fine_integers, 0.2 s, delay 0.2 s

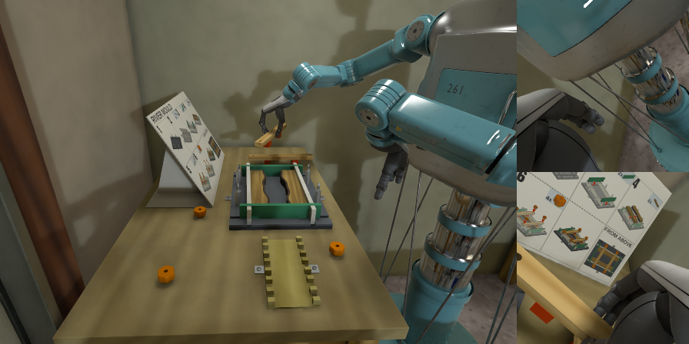R 441 -441 145, -1 -1 -100, 76 -65 0, 22, tips 15 28 124, 21 64 125, 5 64 125. L 327 20 143, 0 0 -100, 86 50 0, 96, tips 15 9 124, 22 -103 125, 4 -103 126. Base. Camera 787 473 431, -28 -87 -41, -95 30 2
44115,-44050,14513,28514,13104,-165,2152,1531,2779,12445,2092,6414,12539,456,6450,12486,32670,1974,14301,-15602,-27203,0,9600,1510,947,12387,2152,-10283,12486,429,-10337,12551,0,0,0

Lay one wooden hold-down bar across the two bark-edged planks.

45630,-38605,14087,25389,18405,-187,655,1644,4283,12056,2030,5445,12253,476,5875,12251,32674,1980,14299,-15602,-27205,3,9597,1533,882,12427,2157,-10262,12492,427,-10331,12556,7,5,-1
